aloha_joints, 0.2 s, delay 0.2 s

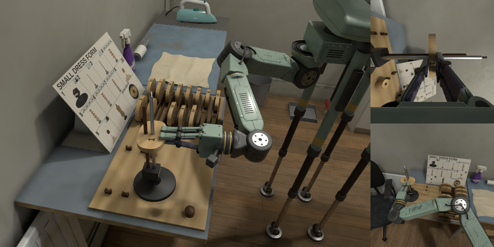R joints -22 111 -106 88 -154 105 15, 716 505 225, 100 -1 0, 0 -1 100, 15. Torso joints 601. Base. Camera 643 1059 756, 3 -76 -65, -100 -8 4
[-0.389, 1.941, -1.856, 1.538, -2.686, 1.830, 0.267, 0.12, 0.601, 0.000, 0.000, 0.000]

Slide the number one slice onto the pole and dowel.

[-0.466, 1.902, -2.076, 1.536, -2.629, 1.809, 0.483, 0.00, 0.601, 0.000, 0.000, 0.000]
